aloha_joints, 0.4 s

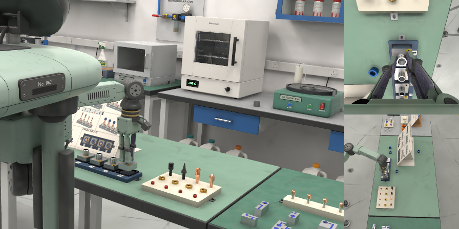R joints -46 101 84 88 79 97 60, 780 11 78, 0 0 -100, -97 24 0, 23. Torso joints 606. Base. Camera -605 -614 584, 92 31 -22, 34 -94 7
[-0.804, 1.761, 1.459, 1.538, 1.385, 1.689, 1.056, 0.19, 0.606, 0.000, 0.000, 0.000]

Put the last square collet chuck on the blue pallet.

[-0.807, 1.749, 1.469, 1.547, 1.396, 1.677, 1.052, 0.11, 0.606, 0.000, 0.000, 0.000]
